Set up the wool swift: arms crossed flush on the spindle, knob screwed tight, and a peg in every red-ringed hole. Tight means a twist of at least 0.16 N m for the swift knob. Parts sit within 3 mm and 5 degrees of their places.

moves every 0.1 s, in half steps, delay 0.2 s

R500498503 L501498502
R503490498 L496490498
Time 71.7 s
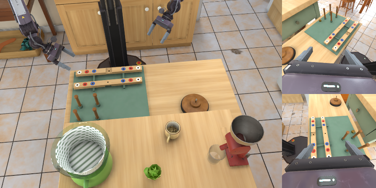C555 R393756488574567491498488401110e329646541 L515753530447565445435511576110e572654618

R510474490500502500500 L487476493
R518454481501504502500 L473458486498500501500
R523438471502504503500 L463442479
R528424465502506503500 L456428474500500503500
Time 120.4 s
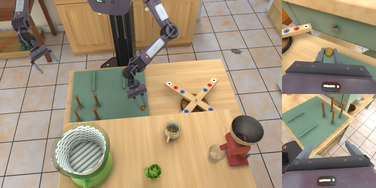C555 R355772493555571455442494419110e316698597 L499791429537564433411505455030e537741533

L594496525497462500500
L594498528498464501500
L594496528498464501500
L592496529500464503500
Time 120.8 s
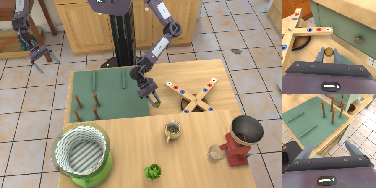C555 R355772493555571455442494419110e316698597 L519790434555563445427503432030e542741536

L591498527500464503500
L591498527500462503500
L592498529500462503500
L586498528500466503500
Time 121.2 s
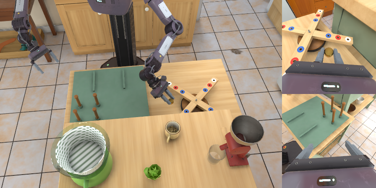C555 R355772493555571455442494419110e316698597 L540790440567564462449502414030e545742541

L578500527500468503500
L567498523500472503500
L553498519500478503500
L537498514500484503500
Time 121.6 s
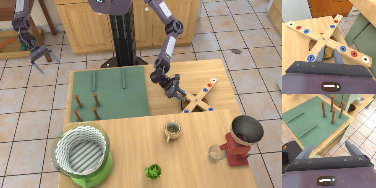C555 R355772493555571455442494419110e316698597 L559790446573566480473500404030e545743543

L523498510498490501500
L512498506
hold
L500496503
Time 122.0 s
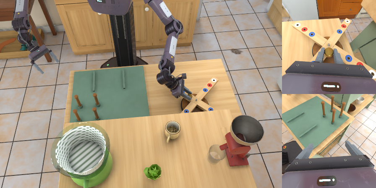C555 R355772493555571455442494419110e316698597 L566790448573567487483500401030e545743543

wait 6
L498498501
hold
hold
hold
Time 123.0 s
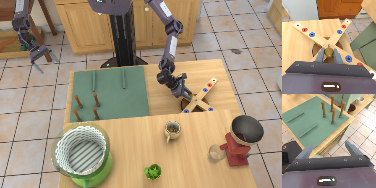C555 R355772493555571455442494419110e316698597 L566790448573567487483500401030e545743543

L516498500
L530498499
L539500497
L540502496502500499500
L530504496
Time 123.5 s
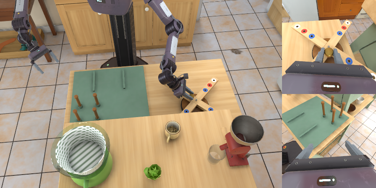C555 R355772493555571455442494419110e316698597 L569790447573567487483500401030e546743543

L517508499
L507510502
L501512502
L500514503e487508493
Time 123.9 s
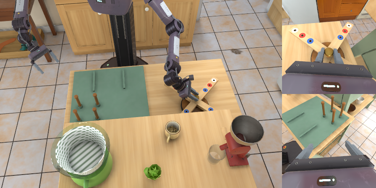C555 R355772493555571455442494419110e316698597 L576792446574567488483501401030e546742542

L498510501e488508494
L498506501e493502495
L498500501
hold
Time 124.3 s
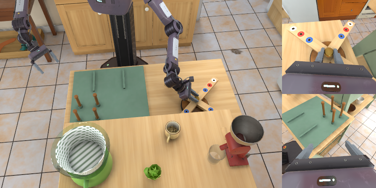C555 R355772493555571455442494419110e316698597 L576795446574566488484500401030e544743542

hold
L501498502
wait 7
L500498503500500500514
hold
hold
hold
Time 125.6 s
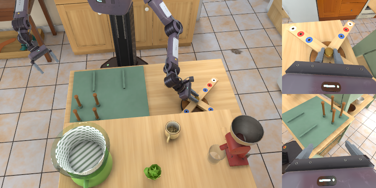C555 R355772493555571455442494419110e316698597 L576795446574567488484500401030e545743542

hold
L498500501501500507500
L498502501502500516500
L498504501503500523500
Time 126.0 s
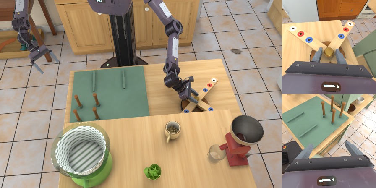C555 R355772493555571455442494419110e316698597 L576795446574567488484500401044e545743542

L500504503505500529500
L500504503506500533500
L500502503505500535500
L497502502505500535500
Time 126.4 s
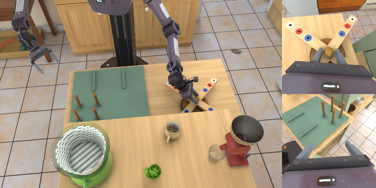C555 R355772493555571455442494419110e316698597 L576796446561578490484500401044e540747542

L497502502506500536500
L497500502506500536500
L497498502506500536500
L498498501506500533500
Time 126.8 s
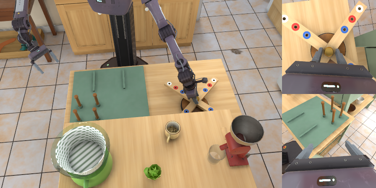C555 R355772493555571455442494419110e316698597 L576797446538592494484500401044e533748538

L497498502505500529500
L498498504504500525500
L498498504502500522500
L498496501502498516500
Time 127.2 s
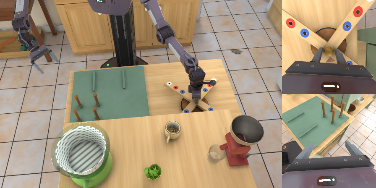C555 R355772493555571455442494419110e316698597 L575797446513599498483501401044e531743530

L498496501502500509500
hold
hold
L498498504500500500460
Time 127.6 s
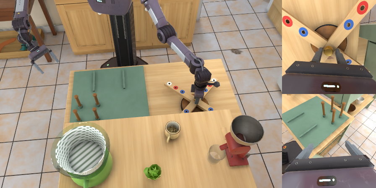C555 R355772493555571455442494419110e316698597 L575797446500600500483500401044e532738526

L500498503500500500460
L500498503500500500460
hold
L500498503500500500460
L498498501498500501470
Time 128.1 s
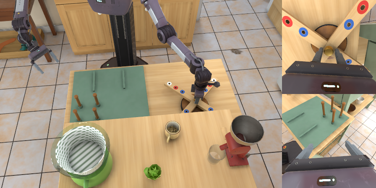C555 R355772493555571455442494419110e316698597 L575797446500600500483500401034e532738526

hold
L498500501
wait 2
L498502501500502500500
L498502501500514500500
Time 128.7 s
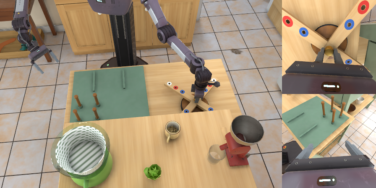C555 R355772493555571455442494419110e316698597 L575797447500600500483500401030e532738526

L498502501500534500500
L500502500500562500500
L501502502500586500500
L501502502500596500500e515484496
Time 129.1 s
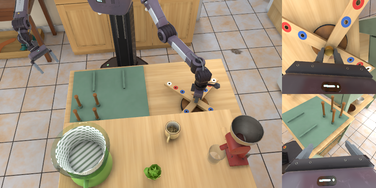C555 R355772493555571455442494419110e316698597 L575797447500600501465501406030e533737526

L500502500498598501500
L500500500498598501500
L500500500500594500500e524458488
L500500500500574500500e521456488
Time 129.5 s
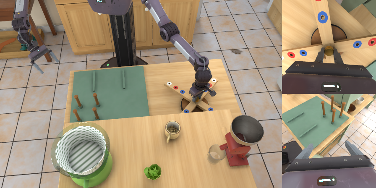C555 R355772493555571455442494419110e316698597 L575797447500600501412501452030e536734525

L498500501498548501514
L498500501498524501500e508480494
hold
hold
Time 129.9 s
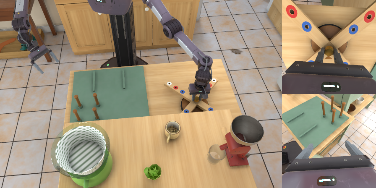C555 R355772493555571455442494419110e316698597 L575797447500600500400500498030e540727523

L501498504
hold
L499498506500498500500
L500498503500484500500
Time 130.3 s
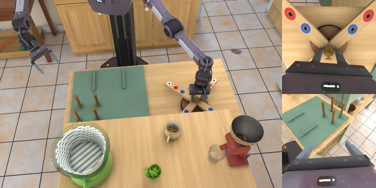C555 R355772493555571455442494419110e316698597 L575797446500600500400500500044e541726523

L498498501500466500500
L497496502500436500500
L498496504500408500500e485530507
L498498504500398500500
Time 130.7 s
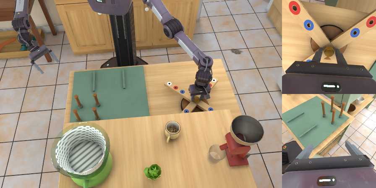C555 R355772493555571455442494419110e316698597 L575797446500600500402500480044e540726523

L498498504500396500500
L500498503500396497500
L498498504500396497500
L497498502500398500500
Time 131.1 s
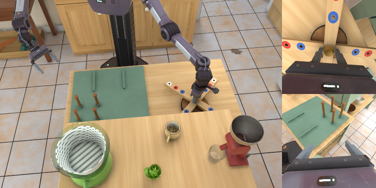C555 R355771493555571455442494419110e316698597 L575797446500600500445500417044e537733525

L498498501500398500500
L500498503499396498500
L500498503499396498500
L500498503500396500500
